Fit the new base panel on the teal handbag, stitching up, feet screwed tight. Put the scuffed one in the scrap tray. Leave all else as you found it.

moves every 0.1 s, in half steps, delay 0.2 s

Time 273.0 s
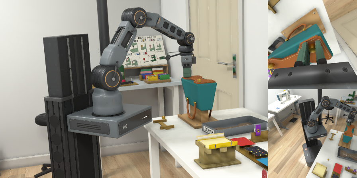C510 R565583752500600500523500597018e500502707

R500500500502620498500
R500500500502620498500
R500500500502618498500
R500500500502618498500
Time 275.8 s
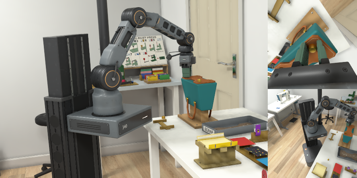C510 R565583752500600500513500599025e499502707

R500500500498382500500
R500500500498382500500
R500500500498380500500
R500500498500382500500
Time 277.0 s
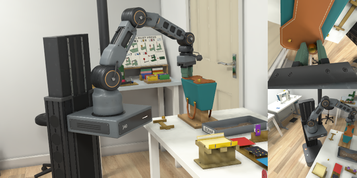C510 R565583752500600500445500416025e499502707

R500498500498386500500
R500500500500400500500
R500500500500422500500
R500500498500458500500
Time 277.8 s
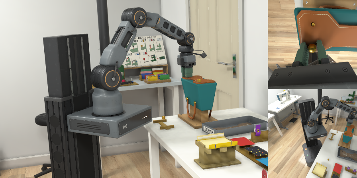C510 R565583752500600500543500410025e500502707

R500498498500504500500
R500498498500506500500
R500500500500506500500
R500500500500510500500
R500500500500534500500
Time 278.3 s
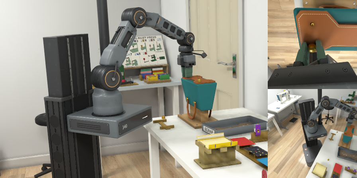C510 R565583752500600500540500408018e499502707

R500500500500562500500
R500500500500588500500
R500500500502608498500
R500500500502616498500
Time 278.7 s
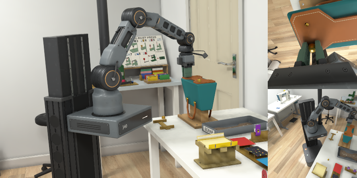C510 R565583752500600500516500401017e499502707

R500500500502618500500
R500500498502618500500
R500500498502618500500
R500500498504618498500
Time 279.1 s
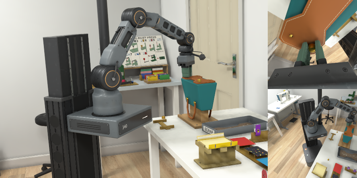C510 R565583752500600499437499422017e499502707

R500500498504618498500
R500500498502618498500
R500500498502618498500
R500500498502618498500
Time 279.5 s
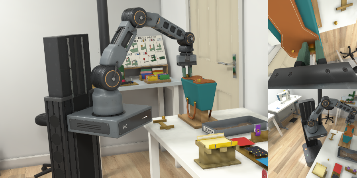C510 R565583752499600500401499511017e500502707

R500500498502618498500
R500500498502618498500
R500500498500618500500
R500500498500618500500
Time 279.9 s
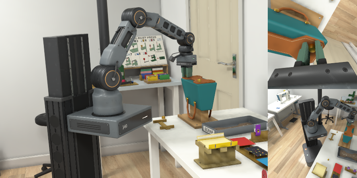C510 R565583752500600500446500584017e499502707

R500500500502618500500
R500500500502620500500
R500500500502618500500
R500500500502618498500
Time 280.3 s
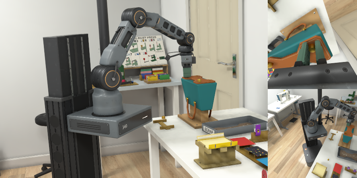C510 R565583752500600499531501595017e500502707

R500502500502618498500
R500502500504618498500
R500502500504618498500
R500502500502618498500
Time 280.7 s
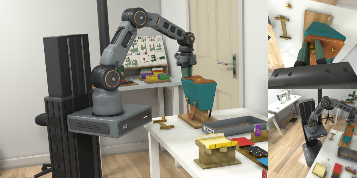C510 R565583752499600499589501546017e500503707

R500502500502614498500
R500502500502598496500
R500502500500578498500
R500502500500550498500
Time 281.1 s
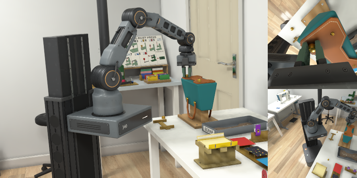C510 R565583752499600500588501453017e500502707

R500500500500524498500
hold
R500500500500502498500
hold
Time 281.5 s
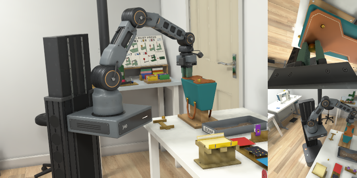C510 R565583752499600500570501428017e500502707

hold
R500500500500498498510
R500500500500494498507
R500500500500492498500
R500500500500490498500
